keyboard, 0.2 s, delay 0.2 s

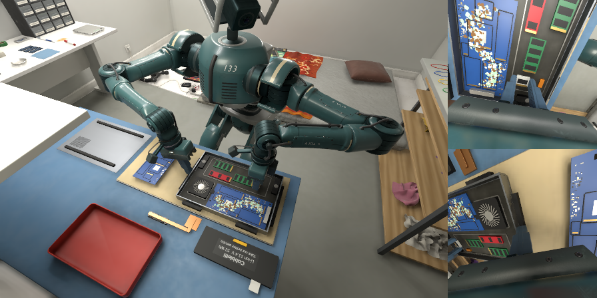R -120 601 465, 30 94 -13, -87 33 37, 0. L 111 585 403, 0 100 0, 39 0 92, 25. Base. Camera 637, 0 73 69, 100 0 0

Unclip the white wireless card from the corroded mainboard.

L> d1 f6 x25
